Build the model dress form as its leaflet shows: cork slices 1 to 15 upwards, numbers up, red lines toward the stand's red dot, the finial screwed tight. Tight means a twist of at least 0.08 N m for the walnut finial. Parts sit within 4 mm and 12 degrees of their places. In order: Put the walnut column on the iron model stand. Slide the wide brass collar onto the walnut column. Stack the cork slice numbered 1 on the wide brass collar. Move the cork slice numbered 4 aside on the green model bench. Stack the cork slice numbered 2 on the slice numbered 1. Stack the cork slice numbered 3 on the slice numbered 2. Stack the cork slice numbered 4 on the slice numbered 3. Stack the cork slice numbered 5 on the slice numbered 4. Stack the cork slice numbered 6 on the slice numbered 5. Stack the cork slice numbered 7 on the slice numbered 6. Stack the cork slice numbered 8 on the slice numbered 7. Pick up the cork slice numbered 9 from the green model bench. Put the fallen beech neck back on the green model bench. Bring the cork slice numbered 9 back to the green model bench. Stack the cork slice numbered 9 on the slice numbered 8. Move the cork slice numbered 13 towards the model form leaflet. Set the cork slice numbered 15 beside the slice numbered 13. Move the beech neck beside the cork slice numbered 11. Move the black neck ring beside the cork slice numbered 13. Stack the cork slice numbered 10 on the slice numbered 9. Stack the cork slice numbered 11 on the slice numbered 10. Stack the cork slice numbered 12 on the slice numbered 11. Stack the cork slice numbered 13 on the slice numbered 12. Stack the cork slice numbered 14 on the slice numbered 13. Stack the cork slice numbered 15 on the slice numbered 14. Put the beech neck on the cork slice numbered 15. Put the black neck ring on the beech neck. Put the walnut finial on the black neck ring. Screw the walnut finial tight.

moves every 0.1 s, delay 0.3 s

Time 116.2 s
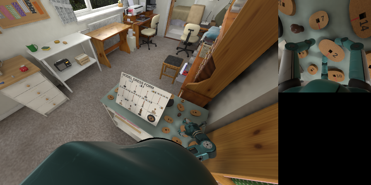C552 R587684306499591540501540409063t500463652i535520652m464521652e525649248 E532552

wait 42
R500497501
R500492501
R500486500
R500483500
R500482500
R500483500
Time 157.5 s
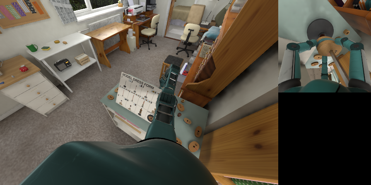C552 R562661374532593483581464454059t500467652i535520653m466520652e534603314 E532552

hold
Rm505497499
Rt500495500i498499499m501499500
Rt500490501i502501500m497502501
Rt500489501i503502500m495503500
Ri503502500
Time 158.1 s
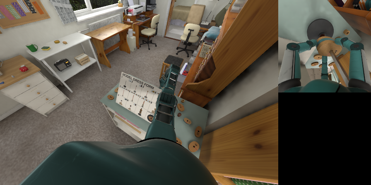C552 R562661374532593483581464454059t500467652i535520653m466520652e534603314 E532552

Rt500497500
hold
hold
hold
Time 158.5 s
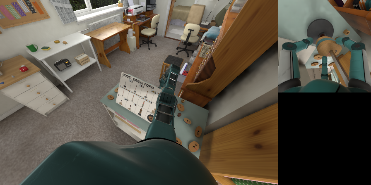C552 R562661374532593483581464454073t500455653i539522653m461522652e534603314 E532552

hold
R500497500t500498500i502501500m499501500
R500494500
R497491501
R493488504
R481481511
R472474518501500500500i499500500
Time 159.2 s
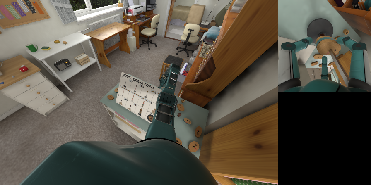C552 R562659374532593483581464454076t500453653i540523652m460523652e534603314 E532552

R479466525506499500500t500504499i495497499m505497499
R494460529512499501500t500502500i499499500m501499500
R507455530517499501500t500504500i496498500m504498500
R514453528520499501500t500499501i501501501m498501501
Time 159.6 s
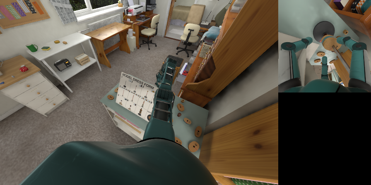C552 R553650380532594485581465454076t500453653i540523652m460523652e531599318 E532552

R518451525522499500500t500499500i501501500
R520450521523499499500
R524450513525499499500
R529451504526500498500
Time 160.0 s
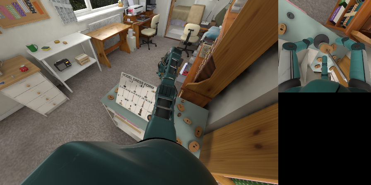C552 R556631393531595510582478448071t500456653i538522653m462522652e532594320 E532552

R534456490526500497500
R537464477525501496500
R537477464522502494500
R534489455518502493500
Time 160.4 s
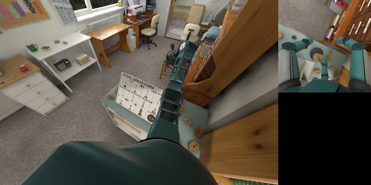C552 R568609398533584543582497443074t500455652i539523652m461523653e539597315 E532552

R529500449513503493500
R526508446510503493500
R522515446506504493500
R519520446504504493500
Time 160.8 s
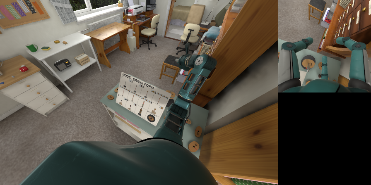C552 R584599380542562566581507442074t500455652i539523652m461523653e549616298 E532552

R515523446501504494500
R513525445500505494500
R511526446498505494500
R509529447497505494500
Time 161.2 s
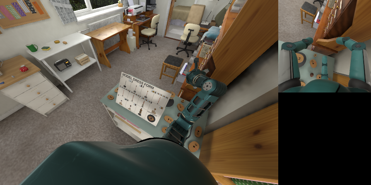C552 R592605360550552569579504439074t500455652i539523652m461523653e549627285 E532552

R507530448495505494500
R506531448494505495500
R505531449493504495500
R503532451492504496500
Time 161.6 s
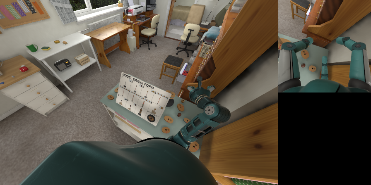C552 R596616337559549564575496434074t500455652i539523652m461523653e543638268 E532552

R502534452491504497500
R501535452490504497500
R499537453490503498500
R497538455489501499500
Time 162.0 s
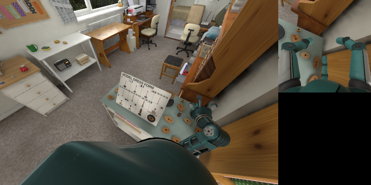C552 R598629315566550555570484430074t500455652i539523652m461523653e533646255 E532552

R496540457489500500500
R496542459489500500500
R494544461489498502500
R493544465489497503500
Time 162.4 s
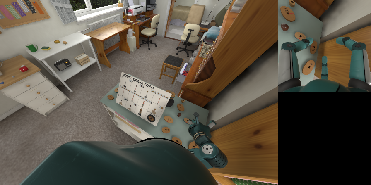C552 R598645295569556546568472432074t500455652i539523652m461523653e521650246 E532552

R494539473492497503500
R496531481494497503500
R498521489496498502500
R500513495498499501500
